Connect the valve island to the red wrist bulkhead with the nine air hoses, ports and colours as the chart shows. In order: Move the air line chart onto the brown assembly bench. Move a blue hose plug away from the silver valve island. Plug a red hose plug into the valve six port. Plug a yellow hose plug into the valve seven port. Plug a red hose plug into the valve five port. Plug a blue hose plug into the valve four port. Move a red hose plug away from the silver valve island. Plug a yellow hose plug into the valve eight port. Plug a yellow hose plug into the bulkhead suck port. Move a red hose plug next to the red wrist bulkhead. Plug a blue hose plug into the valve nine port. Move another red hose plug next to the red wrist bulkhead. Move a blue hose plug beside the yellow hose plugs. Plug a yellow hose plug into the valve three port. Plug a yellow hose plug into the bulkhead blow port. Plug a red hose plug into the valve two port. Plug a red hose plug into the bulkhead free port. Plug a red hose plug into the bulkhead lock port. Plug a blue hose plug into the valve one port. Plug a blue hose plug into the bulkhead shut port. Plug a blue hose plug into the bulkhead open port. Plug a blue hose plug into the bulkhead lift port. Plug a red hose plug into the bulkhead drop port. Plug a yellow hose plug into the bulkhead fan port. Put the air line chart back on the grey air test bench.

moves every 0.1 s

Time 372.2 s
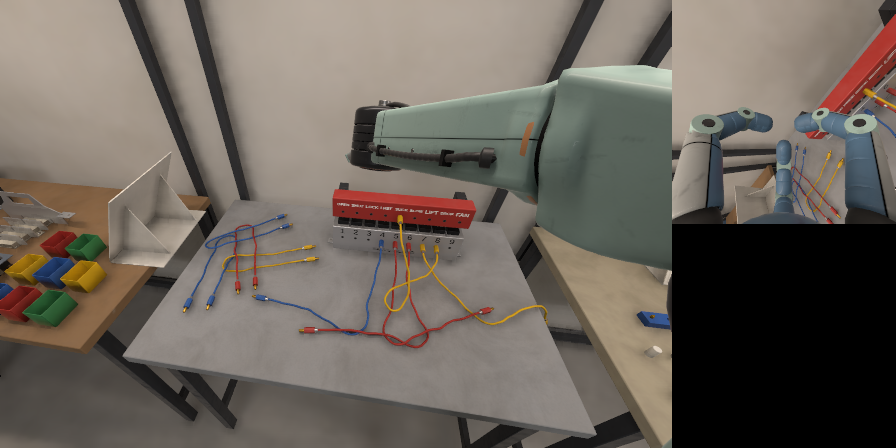C542 R521568391515544589493590457028t500478633i519511633m481511633e539518258

B510533500
B511534500
B511535500
B511536500
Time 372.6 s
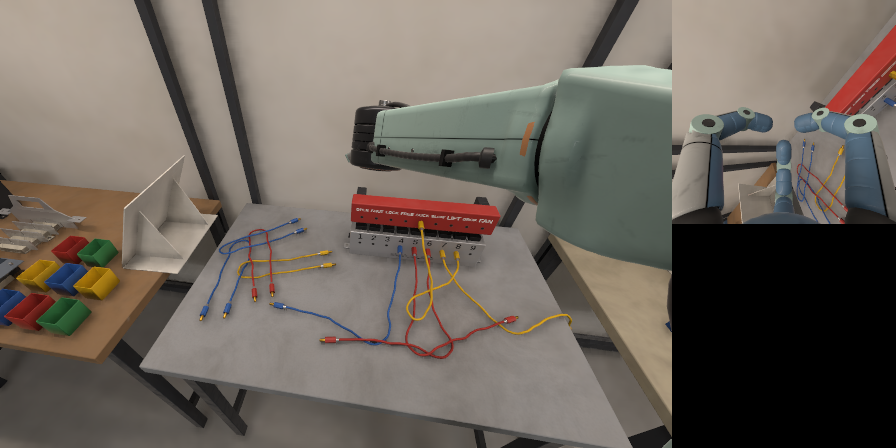C542 R521568391515544589493590457028t500478633i519511633m481511633e541518257

B511537500
B511538500
B511538500
B512539500
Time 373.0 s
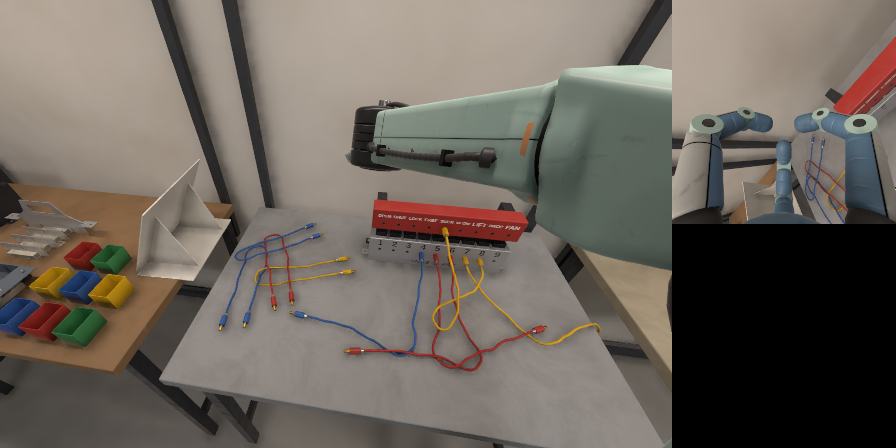C542 R521568391515544589493590457028t500478633i519511633m481511633e539518258

B512539501
B512539501
B512539500
B512539500
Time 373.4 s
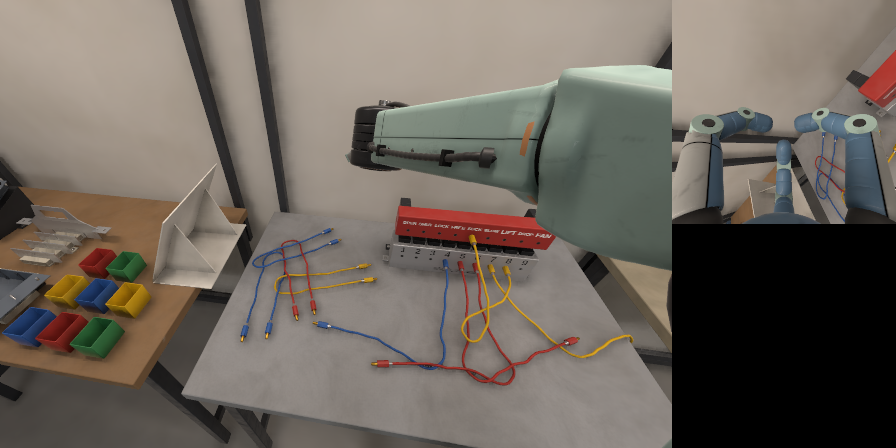C542 R521568391515544589493590457028t500478633i519511633m481511633e540518257

B512539500
B512539500
B512538500
B511537500
